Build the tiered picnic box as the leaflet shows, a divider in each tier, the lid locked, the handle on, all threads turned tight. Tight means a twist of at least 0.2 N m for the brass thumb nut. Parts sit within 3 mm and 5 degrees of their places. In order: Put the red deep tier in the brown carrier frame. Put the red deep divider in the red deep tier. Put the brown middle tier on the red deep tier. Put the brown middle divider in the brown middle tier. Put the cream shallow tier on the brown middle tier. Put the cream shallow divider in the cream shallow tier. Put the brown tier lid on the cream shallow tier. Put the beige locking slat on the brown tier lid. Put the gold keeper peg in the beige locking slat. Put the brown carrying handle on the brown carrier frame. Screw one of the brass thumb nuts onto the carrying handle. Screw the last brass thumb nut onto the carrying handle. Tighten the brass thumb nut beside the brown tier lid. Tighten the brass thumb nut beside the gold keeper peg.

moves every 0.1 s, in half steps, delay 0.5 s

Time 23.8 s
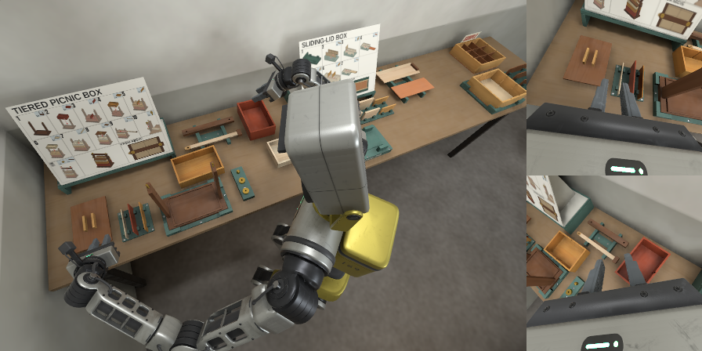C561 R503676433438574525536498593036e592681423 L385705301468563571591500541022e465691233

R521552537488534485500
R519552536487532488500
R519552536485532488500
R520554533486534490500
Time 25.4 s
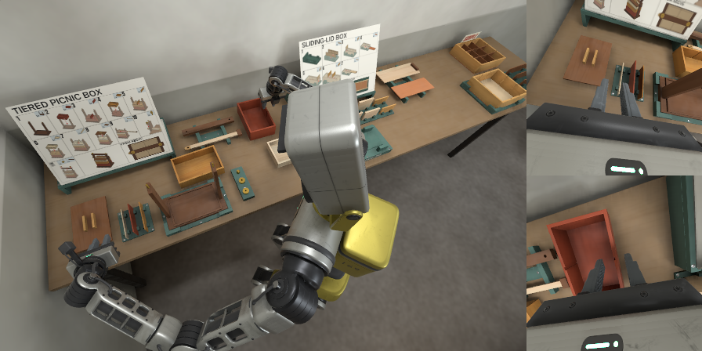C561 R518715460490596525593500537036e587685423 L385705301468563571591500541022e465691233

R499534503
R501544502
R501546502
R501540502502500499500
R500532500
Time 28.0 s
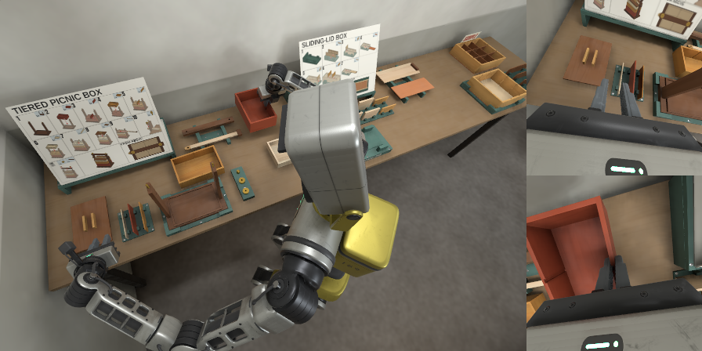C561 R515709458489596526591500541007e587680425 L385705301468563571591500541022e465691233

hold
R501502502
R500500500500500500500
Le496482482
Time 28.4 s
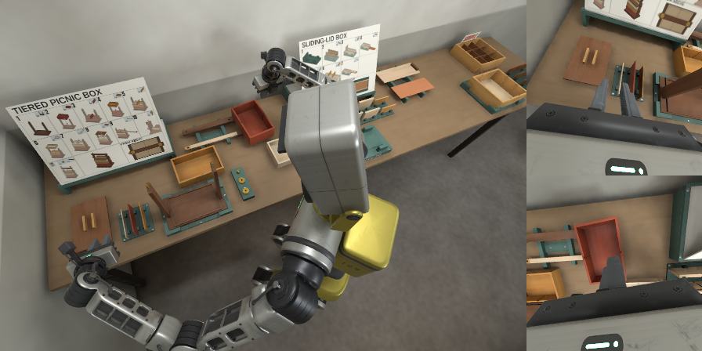C561 R509689448485596523584500555000e581668430 L385705301468563571591500541022e465691233

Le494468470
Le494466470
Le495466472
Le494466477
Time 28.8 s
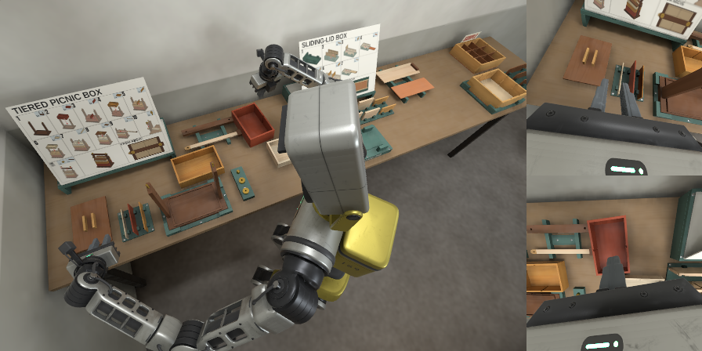C561 R507686445484596523581500558000e579667431 L385705301468563571591500541022e465691233

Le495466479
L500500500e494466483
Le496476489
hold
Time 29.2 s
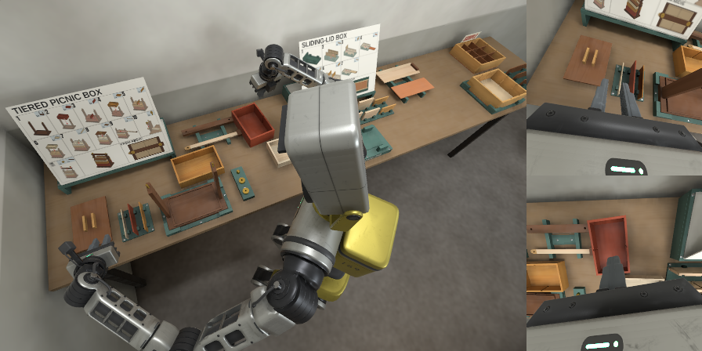C561 R507686445484596523581500558000e579667431 L385705301468563571591500541022e464686228

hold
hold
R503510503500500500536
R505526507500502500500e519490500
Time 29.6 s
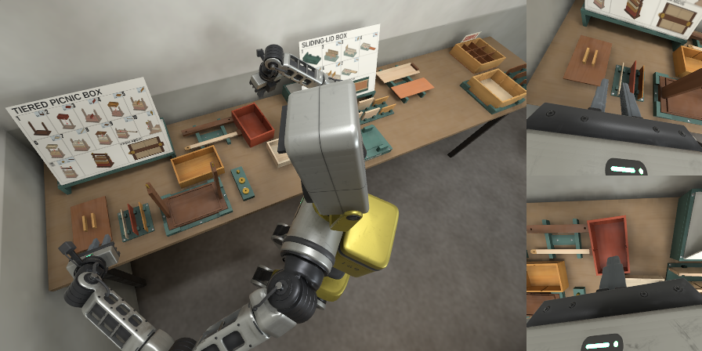C561 R507686445484596523581500558000e579667431 L385705301468563571591500541022e463678223

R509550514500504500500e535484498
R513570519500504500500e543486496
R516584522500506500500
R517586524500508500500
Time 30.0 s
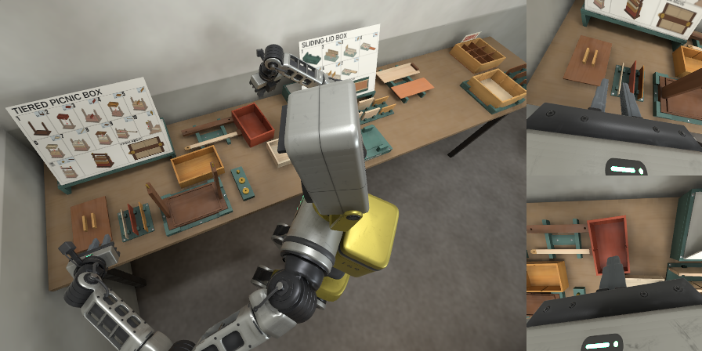C561 R507686445484596523581500558000e579667431 L385705301468563571591500541022e463677223

R514574521500508500500
R512558515500508500500
R508540510499506503500
R506524506501504502500
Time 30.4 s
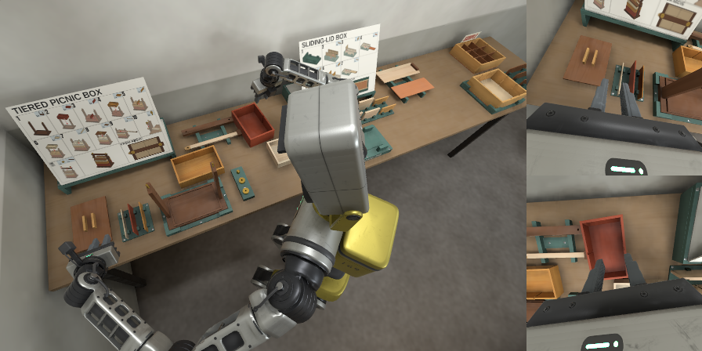C561 R509696448485596523583499556036e586665430 L385705301468563571591500541022e463677223

R503510501500502500500
hold
R500500500
hold
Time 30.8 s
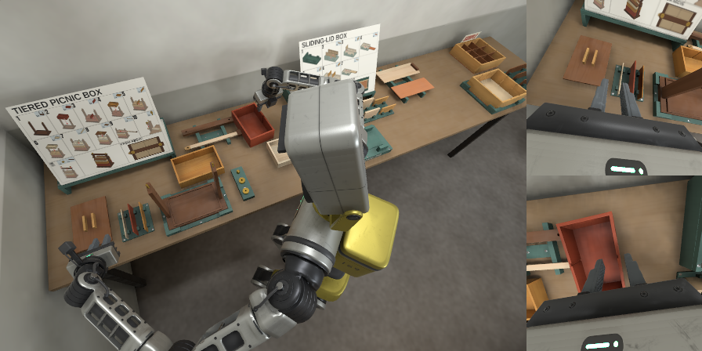C561 R512712452486596524586499551036e590664429 L385705301468563571591500541022e463677223

R500502500
R500510500
R500520500
R501532502
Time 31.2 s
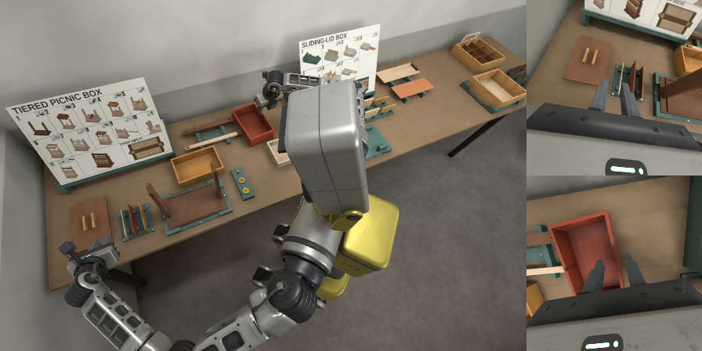C561 R513715453486596524587500550036e591664429 L385705301468563571591500541022e463677223

R501542502500502500500
R500546500
R500542500
R500532500
R500520500
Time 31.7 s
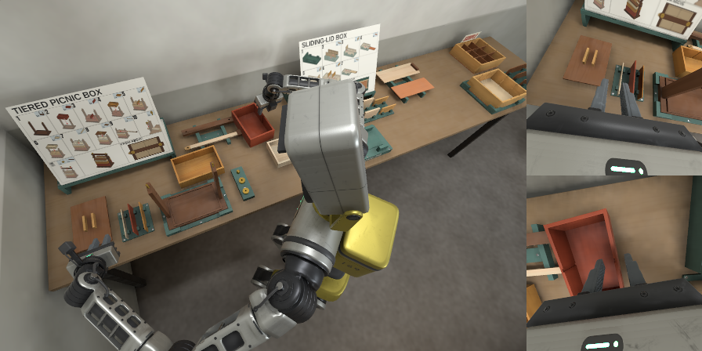C561 R513718453486596524587500550036e591665429 L385705301468563571591500541022e463677223

hold
hold
hold
R500500500500500500464
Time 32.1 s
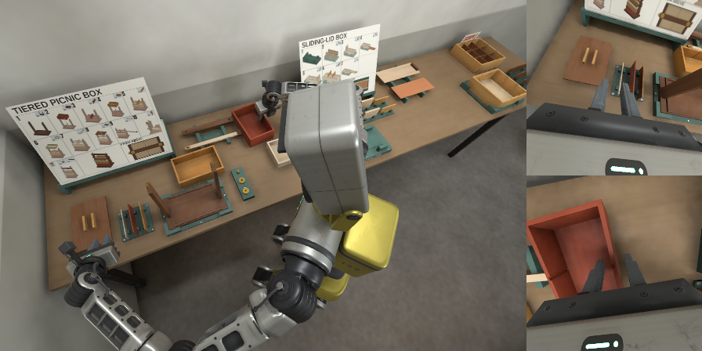C561 R513727453487596524587500549036e591668428 L385705301468563571591500541022e463677223

hold
hold
hold
R501494502
R503482501
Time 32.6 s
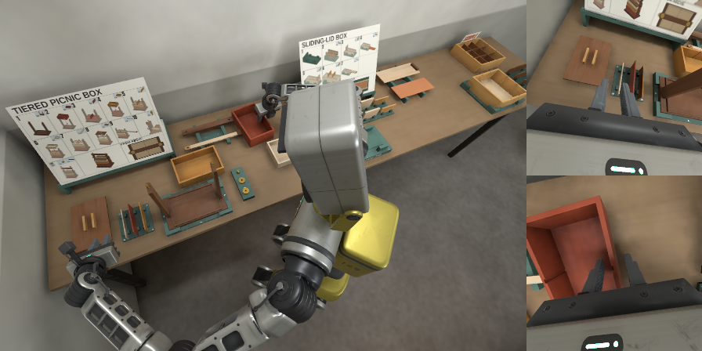C561 R513730453487596524587500549036e591669428 L385705301468563571591500541022e463677223

R503464501
R505446502
R503434501500498500500
R499430498500494500500
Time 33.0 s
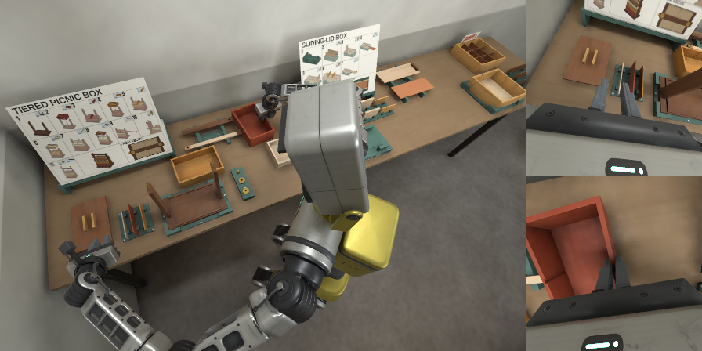C561 R513730453486596524587500549007e591669428 L385705301468563571591500541022e463677223

R487428481501486502500
R469426460501478502500
R453428444500470500500
R442436436500466500500
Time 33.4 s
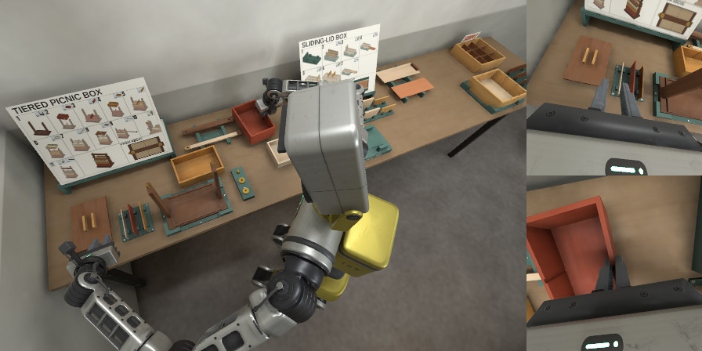C561 R513723454487596524587500549007e592666428 L385705301468563571591500541022e463677223

R437442429500464500500
R436446427498464501500
R434448426498464501500e423498504
R434448426500462500500e427476504
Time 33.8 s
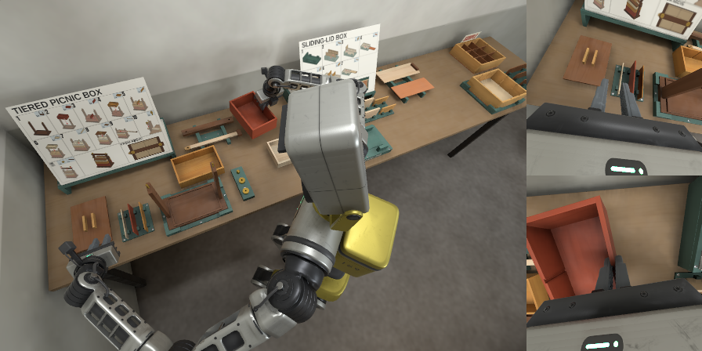C561 R512709451485596523583500556007e590664429 L385705301468563571591500541022e463677223

R434448428501462502500e429460502
R434448428499464503500e429454497
R433446428498464501500e432448494
R433444430498462501500e428442487
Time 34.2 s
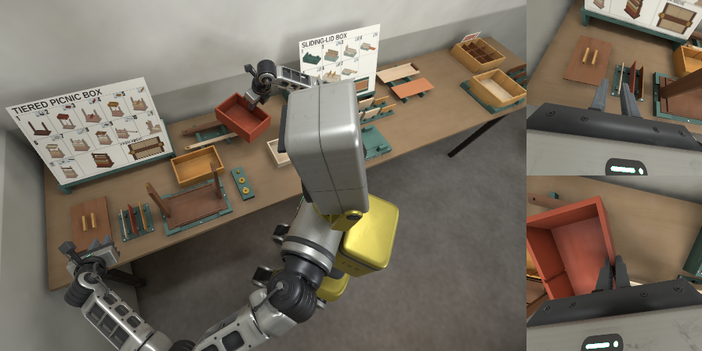C561 R499695436480596519566499575007e575670430 L385705301468563571591500541022e463677223

R434442432498462501500e430442482
R435440434499464503500e431446473
R436438433499466503500e434444468
R436440433501466502500e436442461
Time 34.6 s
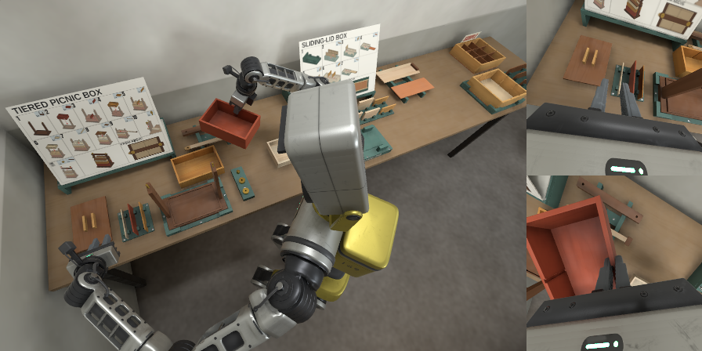C561 R483683419475596512539499592007e558663431 L385705301468563571591500541022e463677223

R436442431501466502500
R438448426498466501500
R441462417498468501500
R445476409499472503500
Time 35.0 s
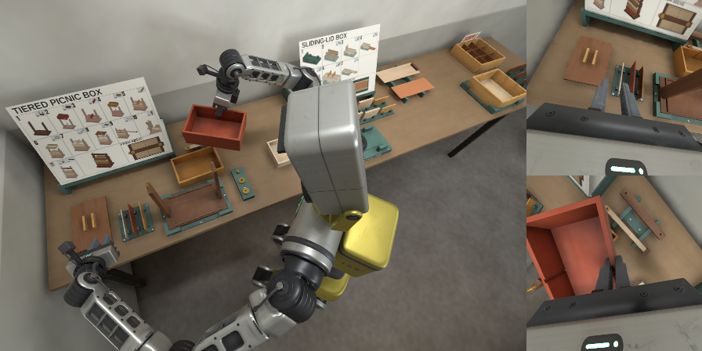C561 R468670404473596504512500599007e542650427 L385705301468563571591500541022e462677223

R451492407501476502500
R456506411500478500500
R464514421498482501500
R474520437498488501500
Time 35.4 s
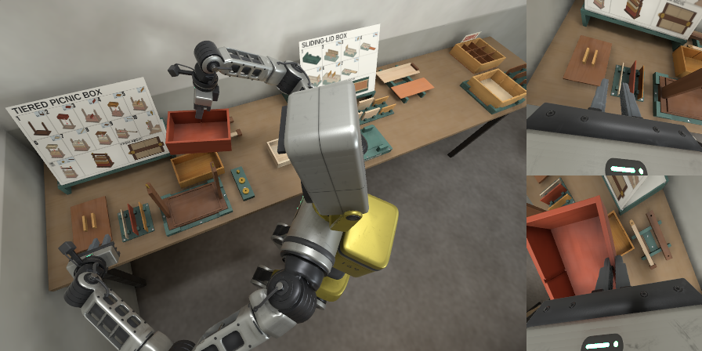C561 R454658389473596496485500599007e527639416 L385705301468563571591500541022e462677223

R485520457500492500500
R493516473
R497508484498498501500
hold
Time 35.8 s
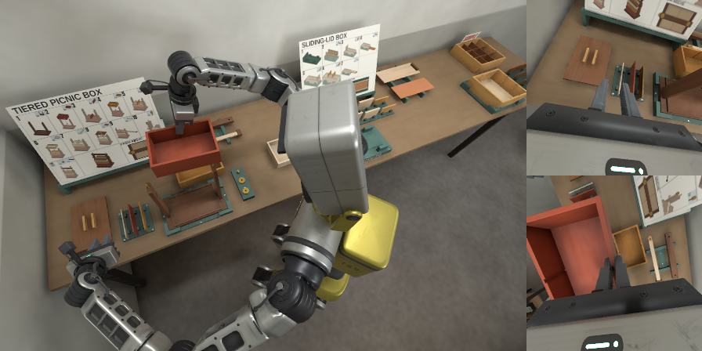C561 R443656369474596491466499594007e514636403 L385705301468563571591500541022e462677223

hold
hold
R500510500
R500524500
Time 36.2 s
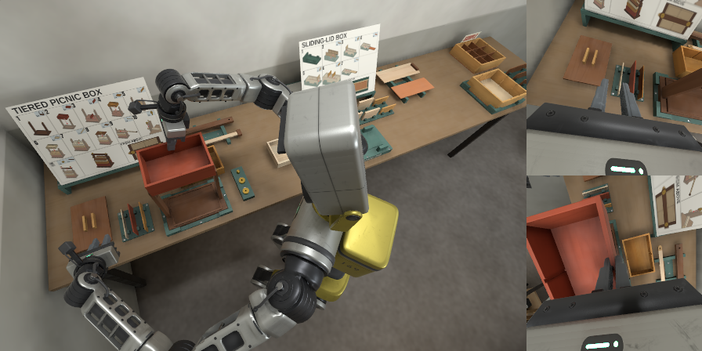C561 R438660358475596490460499592007e510637397 L385705301468563571591500541022e462677223

R501534502
R501538502
R500542500
R500544500
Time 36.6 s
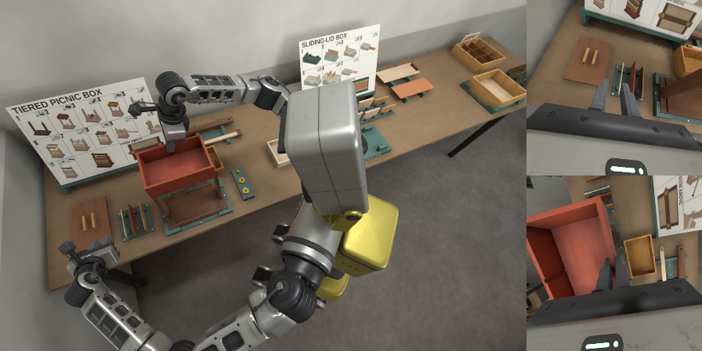C561 R438660358474596489460500591007e509637396 L385705301468563571591500541022e462677223

R500552500
R500564500
R500582500
R502592499
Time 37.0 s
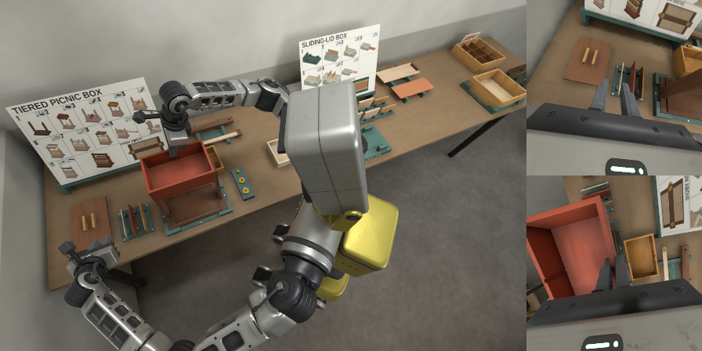C561 R438668358474596489460500592007e510641398 L385705301468563571591500541022e462677223

R502596499
R500596500
R500596500
R501592502
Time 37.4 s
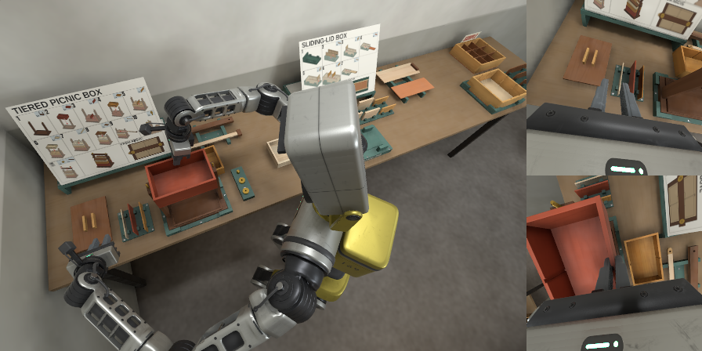C561 R438681358474596489460500592007e511648401 L385705301468563571591500541022e462677223

R501578502
R500562500
R502540499
R502524499
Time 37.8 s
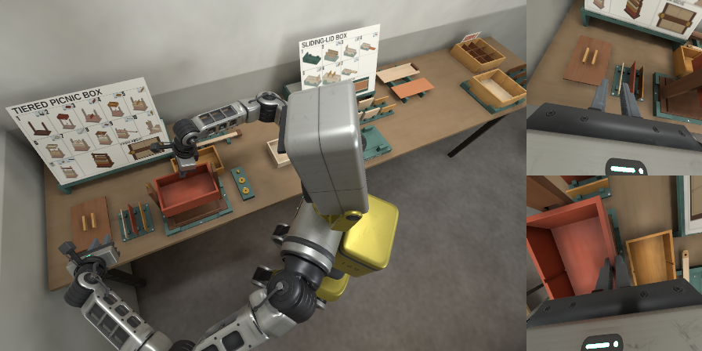C561 R438703358474596489460500592007e512659403 L385705301468563571591500541022e462677223

R500510500
hold
hold
R502502499
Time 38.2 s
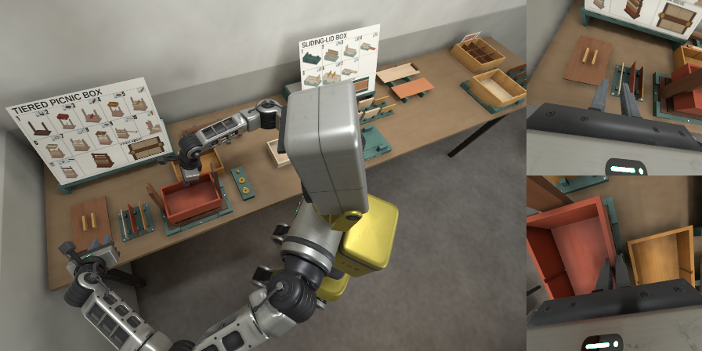C561 R438719358474596489460500592007e513667402 L385705301468563571591500541022e462677223

R501506497
R499510498
R500512500
R502510499
R500508500
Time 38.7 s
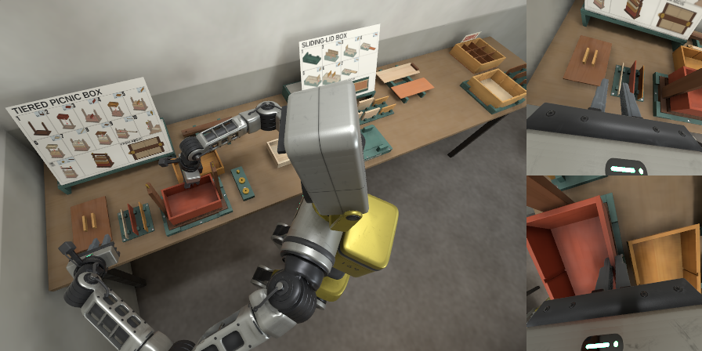C561 R438721358474596489460500592007e514669402 L385705301468563571591500541022e462677223

hold
R500504500
hold
hold
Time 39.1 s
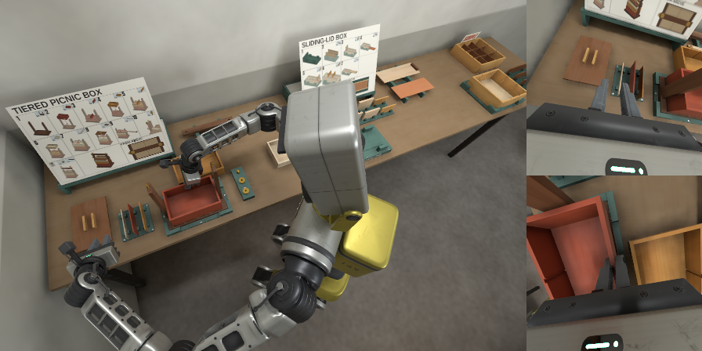C561 R438723358475596489460500592007e514670402 L385705301468563571591500541022e462677223

R500504500500500500517
hold
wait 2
R500494500 L501502504
R500482500 L504506511
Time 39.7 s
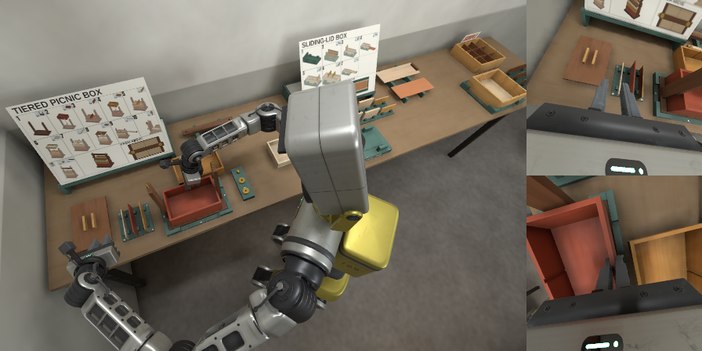C561 R438724358475596489460500592007e514670402 L385705301468563571591500541022e462677223

R500464500 L512514528
R500446500 L518524545
R499434509498500505512 L522530558
R499428522494500513500 L524534564500502500500
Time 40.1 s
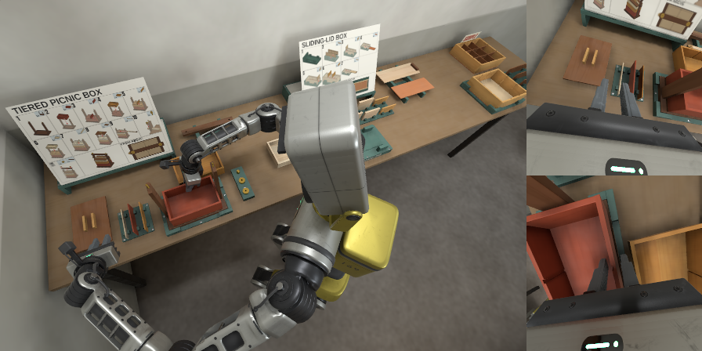C561 R438724358475596489460500591024e514670402 L385705301468563571591500541022e462677223

R501434540490498520500 L523532560
R503452556488498527500 L520526550
R509472567486498532500 L513518538
R517486568482496534500 L508512523
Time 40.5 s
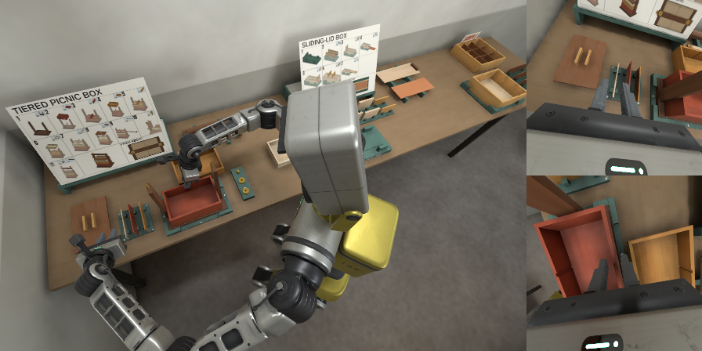C561 R438715358474596489460500591024e513667402 L388709309468563571591500541022e462679225

R529500566482498534500 L504506511
R536512561484498533500
R537520553485498531500
R531524546488498525500
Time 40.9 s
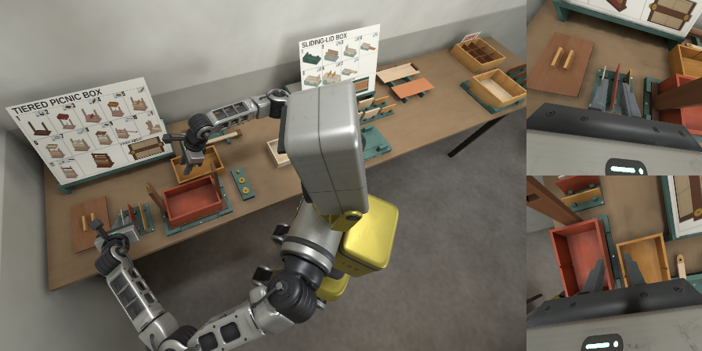C561 R439703367458589481459500591036e521664412 L392715320469563571592500540022e461683230

R521522535490498520500 L500500500
R512516523494500513500
R505510513498500505500
hold
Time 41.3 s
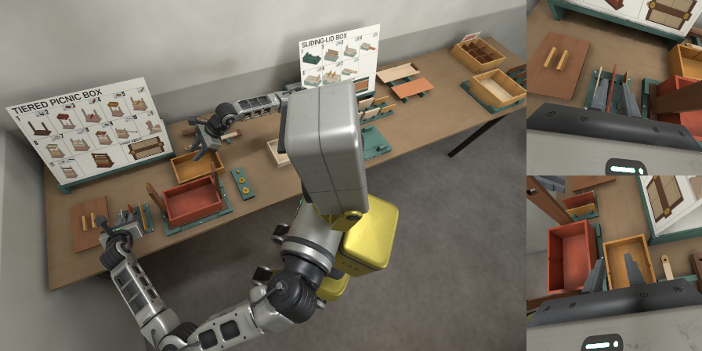C561 R446703381438573471457500590036e543670425 L393716323469563571591500540022e461684232

R500502500
hold
hold
hold
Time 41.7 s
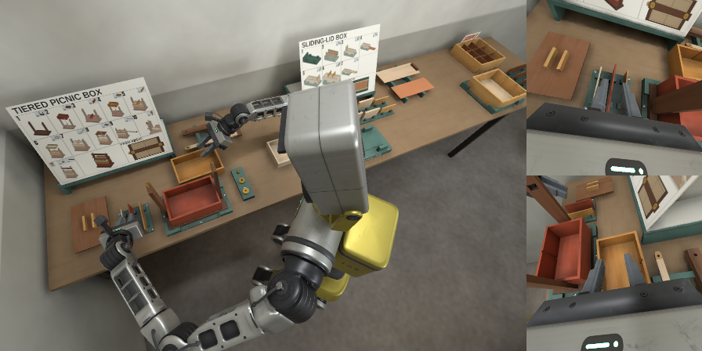C561 R450707388429562466457500590036e557674428 L393716323469563571591500540022e461684232

L499508503
L496520508
L495534515
L494540519
L494542519
L495540515
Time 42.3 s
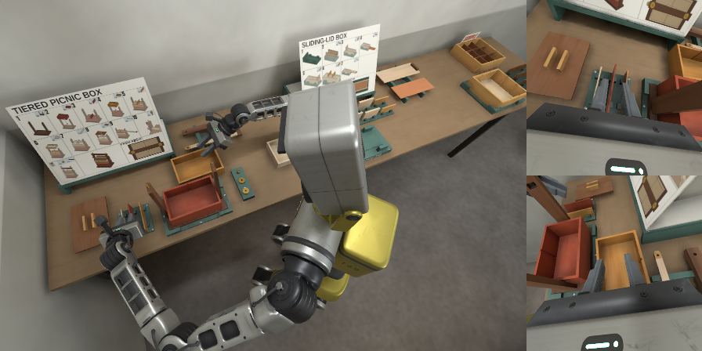C561 R450708388429562466456500590036e558675428 L393716323469563571591500540022e461684232

L495530510
L496518508
L497508503
hold
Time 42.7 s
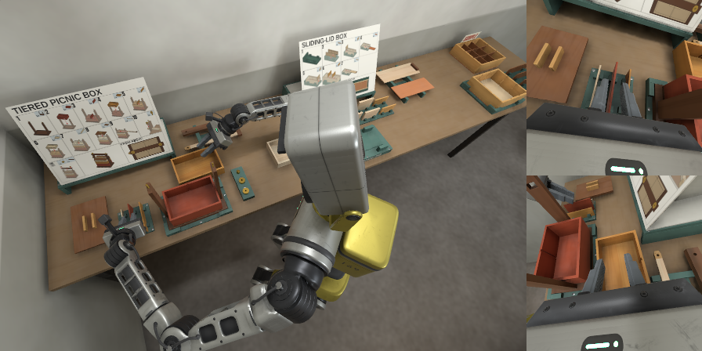C561 R450708388429562466456500590036e558675428 L392722326469563571592500540022e461686236

hold
hold
L500500500500502500478
hold
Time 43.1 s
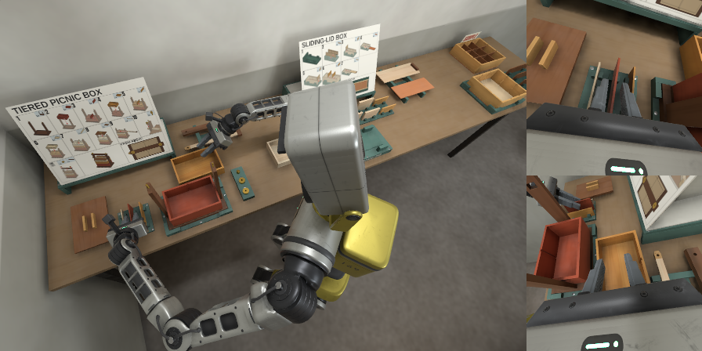C561 R450708388429562466456500590036e558675428 L391729328469563571592500540022e461689240

L500500500500500500500
hold
L500494500
L500482500
L500464500
L502442499
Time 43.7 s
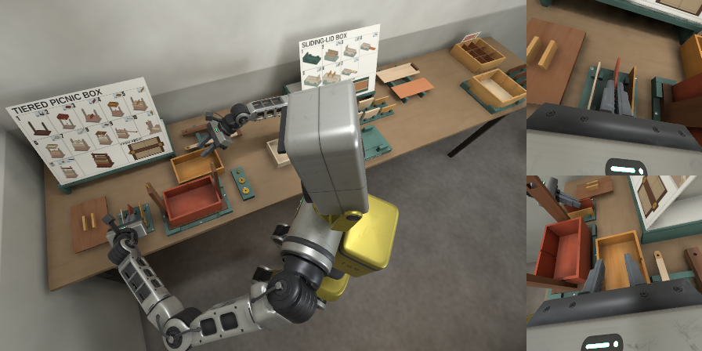C561 R450708388429562466456500590036e558675428 L391729328469563571592500540003e461689241

L503422501
L507406502
L511398500
L516396503
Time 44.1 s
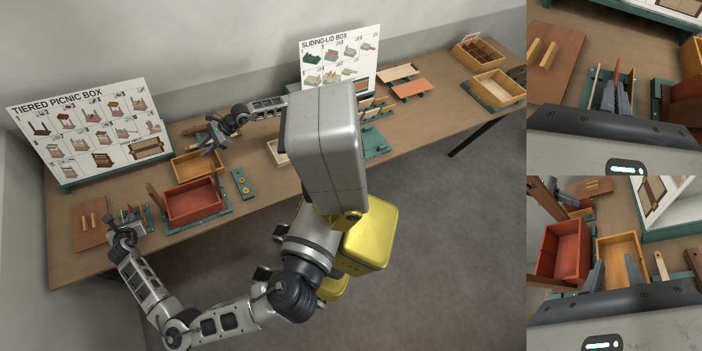C561 R450708388429562466456500590036e558675428 L391728328469563571592500540003e461688240

L520398503
L527398505
L534400505
L541404509
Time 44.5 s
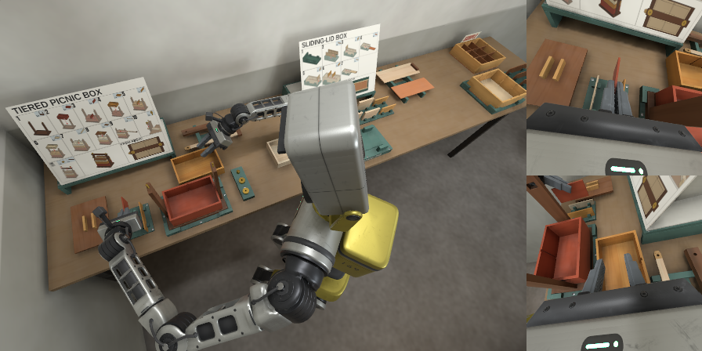C561 R450708388429562466456500590036e558675428 L391715329469563571592500540003e458682237

L550410510
L558414509
L566422513
L574434517
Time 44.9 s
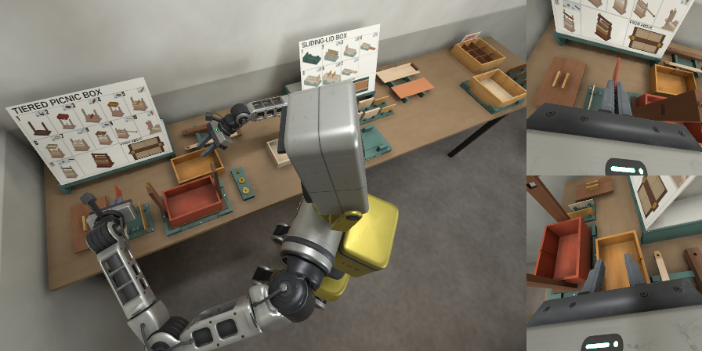C561 R450708388429562466456500590036e558675428 L395692329469563571592500540003e456674235

L579458521
L580486523
L577518526
L571550528
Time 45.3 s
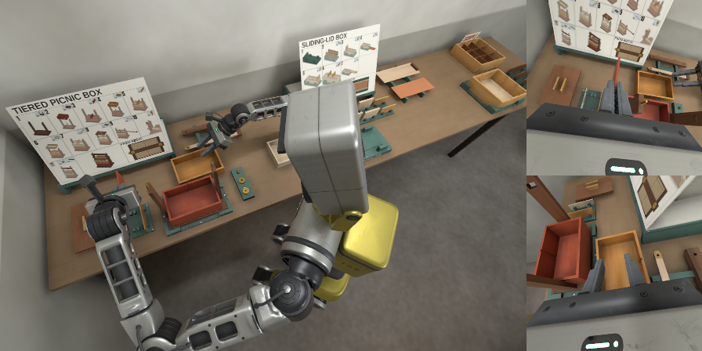C561 R450708388429562466456500590036e558675428 L407669331469563571592500540003e454666234

L562574527
L549586525
L538594525
L531598523
